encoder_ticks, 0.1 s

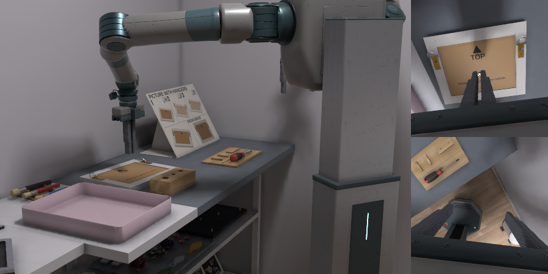R joints 127 27 -143 125 104 -46 77, 489 -180 296, 0 0 -100, 0 -100 0, 128. L joints 86 71 -117 97 -95 59 -120, 510 528 104, 0 -1 -100, 54 -84 1, 7. Torso joints 872. Base. Camera -1403 1071 580, 89 -40 -21, -40 -91 0
3498,2354,423,3470,3233,1524,2919,128,3024,2853,715,3148,966,2720,688,7,872,0,0,2048

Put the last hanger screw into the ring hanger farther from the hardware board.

3498,2354,423,3470,3233,1524,2918,128,3017,2916,720,3085,1003,2715,554,0,871,0,0,2048
